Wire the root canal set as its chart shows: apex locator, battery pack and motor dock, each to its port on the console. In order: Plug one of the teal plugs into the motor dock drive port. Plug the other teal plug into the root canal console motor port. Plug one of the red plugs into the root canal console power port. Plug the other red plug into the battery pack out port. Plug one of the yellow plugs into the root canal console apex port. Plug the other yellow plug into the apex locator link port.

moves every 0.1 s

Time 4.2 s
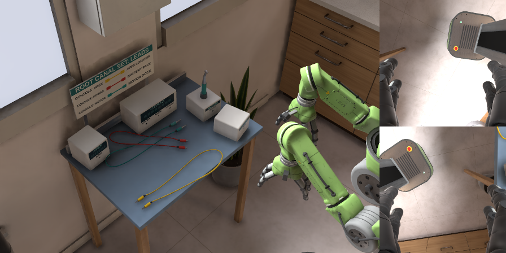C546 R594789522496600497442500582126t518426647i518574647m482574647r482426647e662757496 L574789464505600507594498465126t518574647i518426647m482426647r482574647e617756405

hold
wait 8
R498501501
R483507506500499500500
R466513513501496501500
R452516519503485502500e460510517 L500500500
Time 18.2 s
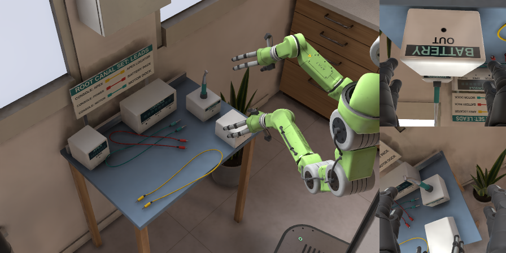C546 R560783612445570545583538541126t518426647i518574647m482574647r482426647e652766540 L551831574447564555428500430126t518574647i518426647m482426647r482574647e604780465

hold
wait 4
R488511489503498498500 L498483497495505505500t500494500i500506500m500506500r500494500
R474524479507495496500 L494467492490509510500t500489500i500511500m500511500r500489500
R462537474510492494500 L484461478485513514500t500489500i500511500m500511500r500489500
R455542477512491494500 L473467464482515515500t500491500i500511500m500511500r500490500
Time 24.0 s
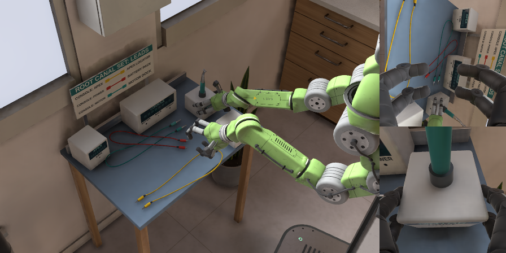C546 R518840615448564557574500567104t518439648i518559647m482559647r482440647e616771552 L504789513436566539446425538035t518526631i518475631m482475631r482526631e607766450

R485499521
R488499519500499500500
R493499513
Rt500528501i500454496m500454496r500547496
R498499505
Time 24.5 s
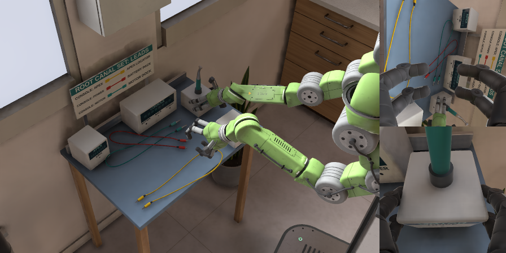C546 R514840620447564556573500568104t518439648i518559647m482559647r482440647e611768556 L503790513436566539446425538035t518526631i518475631m482475631r482526631e607766450

hold
Rt500520502i500465499m500465499r500536499 L501502501499500499500
R499499502t500507501i500488501m500488501r500512501 L501514498497500496500
R500499500t500499500i500501500m500501500r500499500 L502527495494500491500
Rt500499500i500501500m500501500r500499500 L502538492492499488500
R501497500t500498500i500501500m500501500r500498500 L503541490491499487500
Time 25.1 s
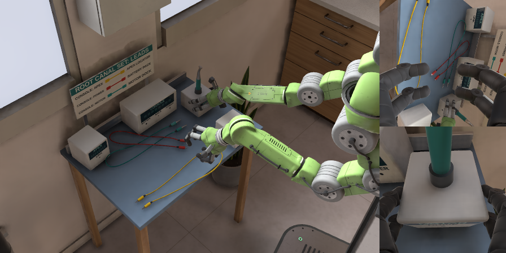C546 R514840620447564556573500568108t518437647i518562647m482562647r482438647e611768556 L503800512444576534438435543035t518526631i518474631m482475631r482526631e604766452

R501488500i500501501m500501501r500498501 L503536491492500489500
R501479500t500495500i500505501m500505501r500495501 L503525493494500492500
R501477500t500490500i500511500m500511500r500490500 L503512496497500496500
R502479499499501501500t500499500i500498499m500498499r500502499 L502503498499500498500
R501471497494505506500t500515499i500491499m500490499r500510499 L501499499
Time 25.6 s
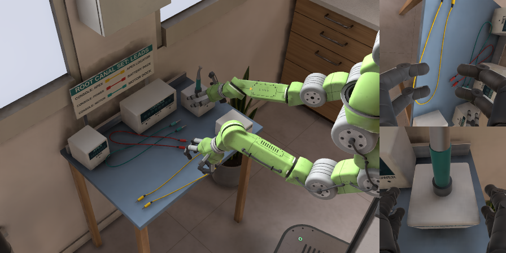C546 R514832620447564556573501568123t518429647i518569647m482569647r482431647e614768555 L505812508454585527431447548035t518526631i518474631m482475631r482526631e601767454

R499462493488510511500t500514499m500490499
R496460482481515516500t500509499i500491500m500502500r500510500
R494467470477519519500t500504500i500489500m500506500r500512500
R495474464475520520500t500504500i500489500r500512500
R498478464475520520500t500505500i500489499r500511498
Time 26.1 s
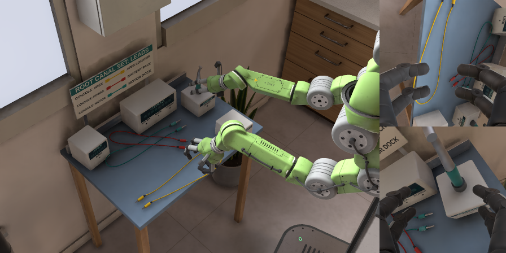C546 R512815610443566549582541540088t518446647i518550647m482565647r482450647e619768550 L505812508454585527430447548035t518526631i518474631m482475631r482526631e601767454

R507478470474520520500t500507500i500489493r500512492
R515475478474521519500t500507500i500488489r500513487
R523473485473521518500t500506500i500488486r500512487
R528471490473520517500t500506497i500489490r500510492
R532471494473520516500t500506494i500490495r500510496
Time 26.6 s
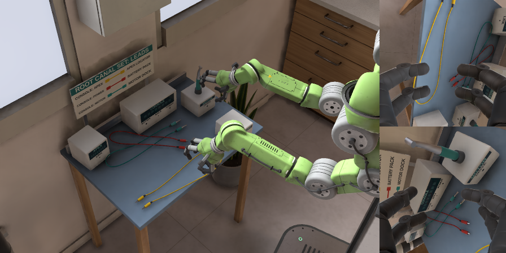C546 R520802598437567540567572484058t518457646i518531632m482565647r482470632e631771546 L505812508454585527430447548035t518526631i518474631m482475631r482526631e601767454

R531472497474518515500t500506492i500491499r500509499
R526478498479515512500t500508489i500488500r500512500
R519484499485511508500t500511490i500489500r500507500
R510492500492506504500t500509493i500494499r500506499
R504497500t500506497i500496499r500504499
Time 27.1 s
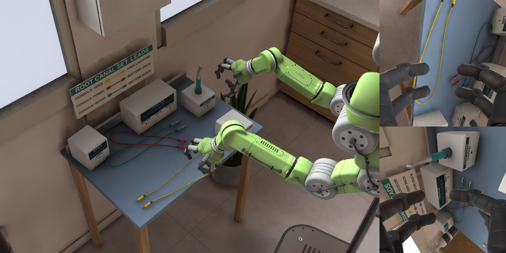C546 R531792597433566533546572448029t518471631i518516631m482565647r482483631e639771544 L505812508454585527430447548035t518526631i518474631m482475631r482526631e600767454

Rt500504499r500503500
Rt500503500
Rt500503500i500499500
Rt500506500 B501500499
Rt500507500 B506499496
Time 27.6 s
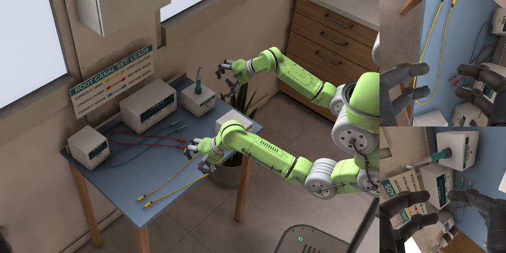C546 R531792597433567533545572447021t518477631i518514630m482565647r482486631e639771544 L505812508454585527430447548035t518526631i518474631m482475631r482526631e600767454

Rt500504500m500499500r500501499 B515497489
Rt500500498i500493497m500487502r500507496 B527496480
Rt500496500i500500501m500498500r500501500 B537494472
Rt500502500i500501500m500496499r500498501 B545493466
Rt500506501i500503501m500494499 B551491462
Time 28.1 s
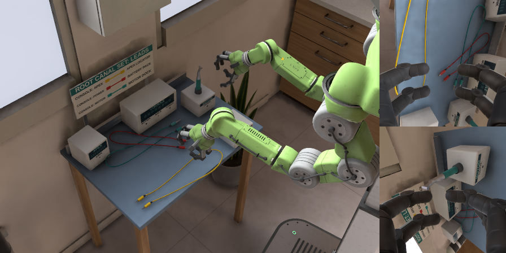C546 R529791615436566538541572444017t518480630i518512630m482560647r482488630e633771554 L496811528456584531434447553035t518526631i518474631m482475631r482526631e587767467

Rm500490499 B554491460
Rt500499500m500489499 B553490459
Rt500498500m500488497 B550491461
Rm500487492 B546492465
Rm500486486 B539494471
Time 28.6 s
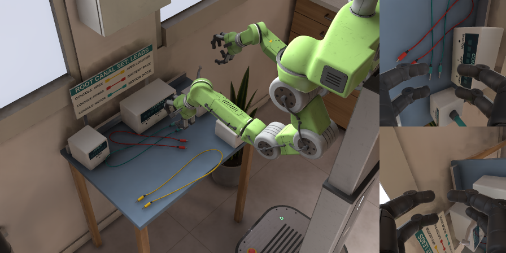C546 R528792650442567547533572439015t518483631i518514630m482541643r482486630e623771574 L483812568461585536442447562035t518526631i518474631m482475631r482526631e566767494

Rm500488487 B529495478
Rt500501500m500490492 B519497485
Rm500490497
Rt500502500m500489500
Rt500502500m500488500
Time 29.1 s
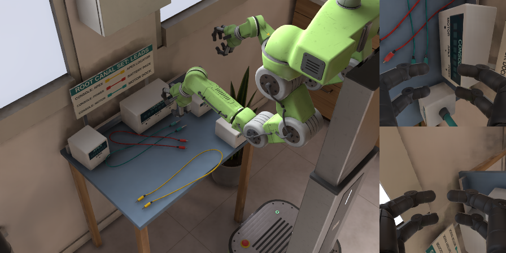C546 R530792661444567549530572437014t518484631i518514630m482523631r482486630e621772580 L481812582463585538445447565035t518526631i518474631m482475631r482526631e560767503

Rt500503498i500494497m500495498r500507497
Rt500509494i500485491m500488492r500515491
Rt500500501i500502501m500497501r500499501
Rt500501500i500500501m500494499r500501500
Rt500496503i500509505m500502504r500491505
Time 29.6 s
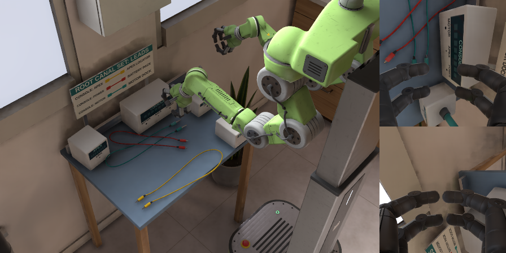C546 R529792660444567549530572437005t518488629i518509628m482512629r482492628e620771581 L481812581463585538445447565035t518526631i518474631m482475631r482526631e559767504

R502498498
hold
hold
R500502500 L500502500
R500509500e499509501 L500509500e499509501
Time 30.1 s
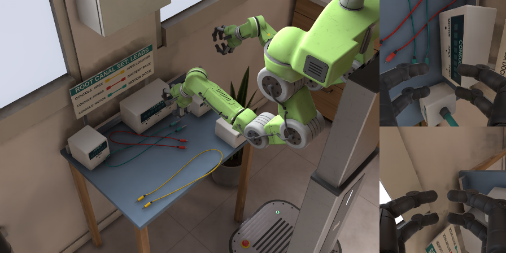C546 R530792660444567549530572437012t518486631i518514631m482514631r482486631e621772580 L481812581463585538445447565035t518526631i518474631m482475631r482526631e560767504

R500518500e500518500 L500518500e500518500
R501525499e500524500 L501525499e500524500
R501526499e501524500 L501526499e500524500
R501524499e500523500 L501524499e500523500
R501521499e500522500 L501521499e499522501
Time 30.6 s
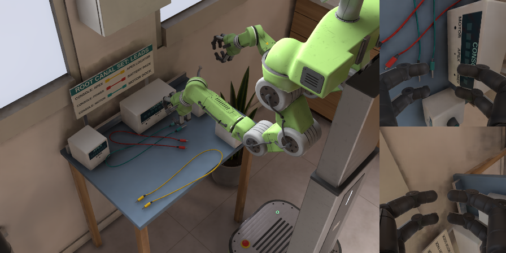C546 R530804660444567549530572437012t518486631i518514631m482514631r482486631e621782580 L481824581463585538445447565035t518526631i518474631m482475631r482526631e560778504

R501516499e499521501 L501515500e499521501
Re499513501 L501508500e499514501
R501501500
hold
hold
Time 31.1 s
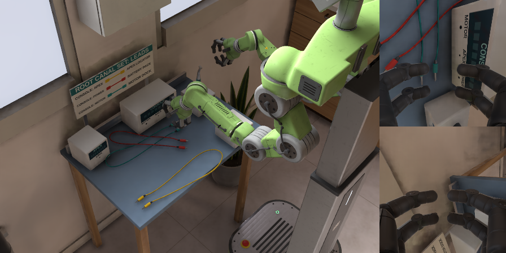C546 R530808660444567549530572437012t518486631i518514631m482514631r482486631e621788580 L481828581463585538445447565035t518526631i518474631m482475631r482526631e560783504

hold
L500507500495500495500
L499515500489500489500
L498521501485500485500
L498524502482500483500
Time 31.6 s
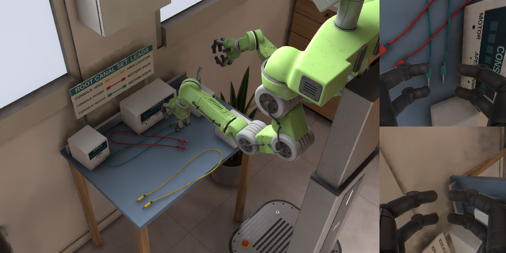C546 R530808660444567549530572437012t518486631i518514631m482514631r482486631e621788580 L481834581474593527440463570035t518526631i518474631m482475631r482526631e552781511

L498524502482500483500
L498521501483500484500
L500516500487500487500
L500510500491500491500
L501506499495500496500
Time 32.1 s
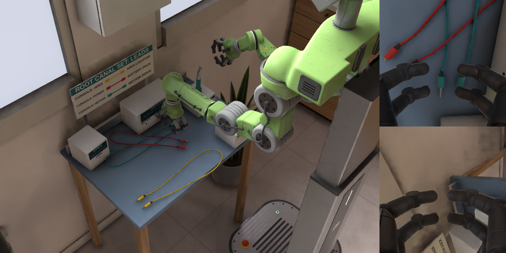C546 R530808660444567549530572437012t518486631i518514631m482514631r482486631e621788580 L481844581499600501435498576035t518526631i518474631m482475631r482526631e536774526

hold
hold
hold
L504511503500501500500t500498500i500503500m500503500r500497500
L507523506500502500500t500495500i500505500m500505500r500495500
